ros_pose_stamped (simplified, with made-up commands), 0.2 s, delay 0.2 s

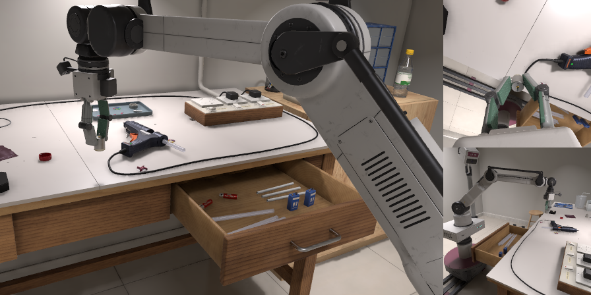R 831 257 211, -1 0 -100, 62 -79 0, 24. Camera -51 484 559, 78 -50 -37, -51 -86 7
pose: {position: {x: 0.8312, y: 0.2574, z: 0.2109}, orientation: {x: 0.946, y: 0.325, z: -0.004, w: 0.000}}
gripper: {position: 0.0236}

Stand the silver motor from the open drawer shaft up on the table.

pose: {position: {x: 0.8565, y: 0.3237, z: 0.1828}, orientation: {x: 0.960, y: 0.281, z: -0.001, w: -0.001}}
gripper: {position: 0.0142}
